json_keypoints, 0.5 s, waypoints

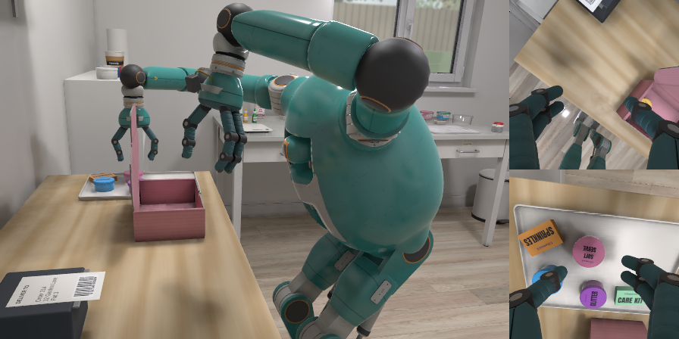R 542 -312 88, 0 1 -100, -100 -6 0, 71, tips 0 -45 146, 12 44 146, -12 44 147. L 446 263 221, 25 9 -96, 50 -86 5, 81, tips 0 50 146, 12 -49 147, -12 -49 147. Base. Camera 595 982 402, -31 -91 -27, -95 31 4
{"right": {"points": [542.8, -313.4, 208.0, 588.0, -309.3, 87.9, 496.8, -315.3, 88.1], "thumb": [0.0, -44.8, 145.6], "index": [11.5, 43.7, 146.2], "middle": [-11.5, 43.8, 146.7]}, "left": {"points": [416.4, 253.1, 336.9, 471.7, 219.6, 223.9, 420.8, 307.1, 218.5], "thumb": [0.0, 49.8, 146.0], "index": [11.5, -48.6, 146.7], "middle": [-11.5, -48.6, 146.7]}, "base": [0.0, 0.0, 0.000]}

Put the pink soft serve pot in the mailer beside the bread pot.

{"right": {"points": [547.4, -322.9, 196.0, 593.3, -319.3, 76.1, 501.8, -325.4, 75.9], "thumb": [0.0, -44.2, 145.6], "index": [11.5, 44.0, 146.2], "middle": [-11.5, 44.1, 146.7]}, "left": {"points": [415.2, 253.1, 336.4, 470.3, 220.1, 223.2, 420.2, 307.3, 218.1], "thumb": [0.0, 50.0, 146.0], "index": [11.5, -48.8, 145.9], "middle": [-11.5, -48.8, 145.9]}, "base": [0.2, -0.4, 0.001]}
